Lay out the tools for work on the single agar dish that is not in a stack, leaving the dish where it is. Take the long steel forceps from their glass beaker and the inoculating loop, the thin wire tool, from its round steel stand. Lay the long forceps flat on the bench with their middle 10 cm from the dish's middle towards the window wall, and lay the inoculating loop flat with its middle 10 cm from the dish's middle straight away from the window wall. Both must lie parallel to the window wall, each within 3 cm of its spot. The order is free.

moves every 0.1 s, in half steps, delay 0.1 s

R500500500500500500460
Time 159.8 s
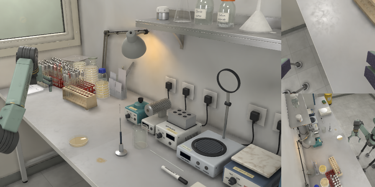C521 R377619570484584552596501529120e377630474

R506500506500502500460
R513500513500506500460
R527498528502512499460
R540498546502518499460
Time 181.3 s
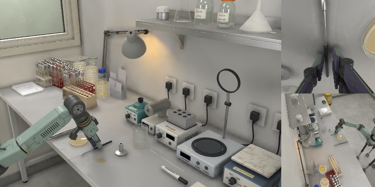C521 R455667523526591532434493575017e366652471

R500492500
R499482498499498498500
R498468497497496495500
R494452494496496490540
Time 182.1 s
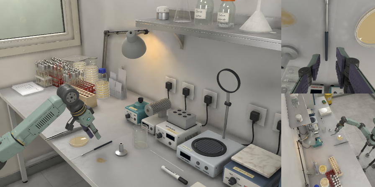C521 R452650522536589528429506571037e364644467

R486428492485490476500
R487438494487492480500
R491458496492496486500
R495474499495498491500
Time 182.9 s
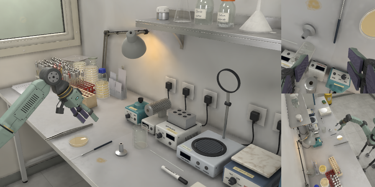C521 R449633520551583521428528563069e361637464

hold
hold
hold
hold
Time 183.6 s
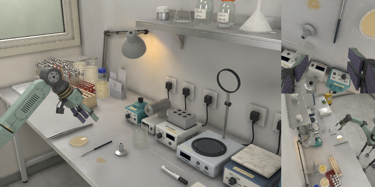C521 R449633520551584521428528563069e361637464

done
